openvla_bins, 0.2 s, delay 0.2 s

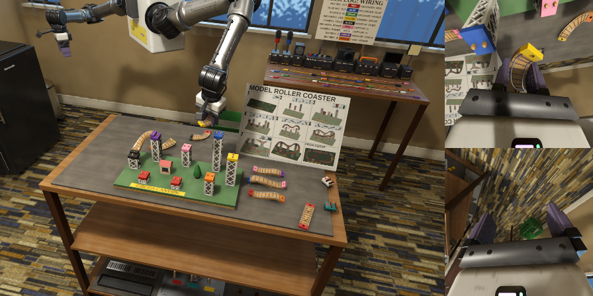R -848 -521 1619, -6 81 58, -55 -51 66, 94. L -46 -106 1102, -8 67 74, -85 -43 29, 32. Base. Camera 782, 6 -81 -58

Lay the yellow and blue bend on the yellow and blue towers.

128 128 128 128 128 128 255 150 145 112 154 93 83 0 128 128 128
